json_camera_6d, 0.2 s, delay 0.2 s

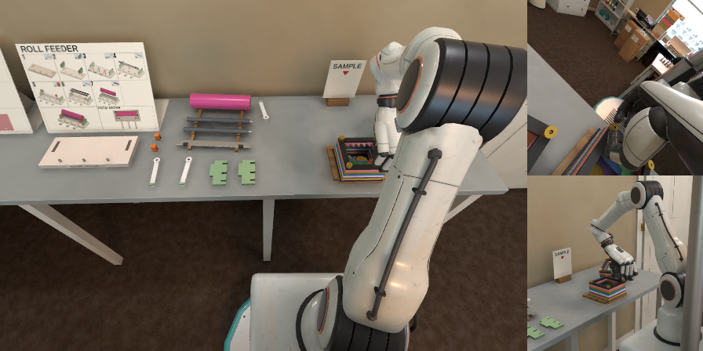R 371 -29 776, -1 57 82, 25 80 -55, 6, tips 24 47 155, 25 87 157, 9 61 103, -14 58 92, -31 56 83. Base. Head 0 54. Camera 1473, 0 -58 -81
{"arm": {"position": [0.371, -0.029, 0.776], "rotation": [0.969, -0.198, 0.150, 0.248, 0.797, -0.550], "gripper": 0.006, "thumb": [0.024, 0.047, 0.155], "index": [0.025, 0.087, 0.157], "middle": [0.009, 0.061, 0.103], "ring": [-0.014, 0.058, 0.092], "little": [-0.031, 0.056, 0.083]}, "base": [0.000, 0.000, 0.000], "head": [-0.001, 0.949]}

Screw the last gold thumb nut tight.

{"arm": {"position": [0.373, -0.028, 0.773], "rotation": [0.376, -0.756, 0.537, 0.927, 0.306, -0.217], "gripper": 0.006, "thumb": [0.024, 0.047, 0.154], "index": [0.025, 0.087, 0.157], "middle": [0.009, 0.062, 0.105], "ring": [-0.014, 0.057, 0.093], "little": [-0.030, 0.055, 0.084]}, "base": [0.000, 0.000, 0.000], "head": [-0.001, 0.948]}
